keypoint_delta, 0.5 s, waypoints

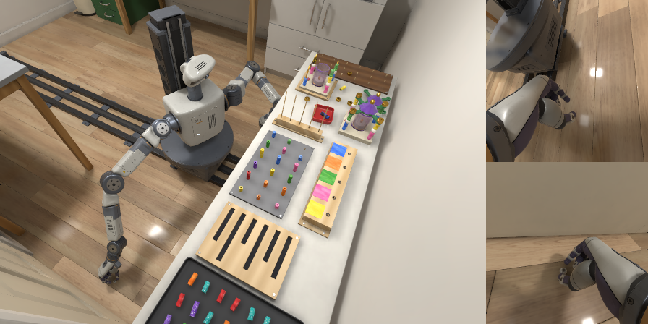R -622 1488 290, 19 93 -32, -86 0 -50, 12, tips 15 28 124, 15 66 125, 6 43 75, -10 40 66, -22 39 59. L 201 1323 1240, 17 99 2, 98 -17 13, 12, tips 15 -27 124, 15 -66 125, 6 -43 74, -10 -40 66, -21 -39 59. Base. Camera 1517, 3 81 58, 100 -4 0

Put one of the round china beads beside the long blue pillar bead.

R499517501504500501496500496t500500500i500501500m500500500r500500499l500500500 L500500500504499501496501499t500500500i500499500m500500500r500500500l500500501 B500500500
